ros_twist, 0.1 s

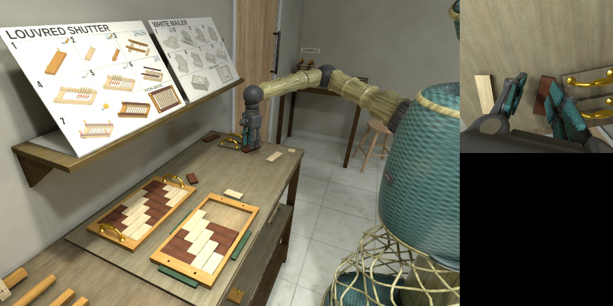R 666 -364 69, 0 0 -100, 67 -74 0, 45. Camera 617 797 634, 11 -87 -47, -99 -13 0

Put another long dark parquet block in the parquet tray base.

twist: {linear: {x: -0.013, y: -0.107, z: -0.046}, angular: {x: -0.04, y: 0.05, z: 0.20}}
gripper: {position: 0.045}
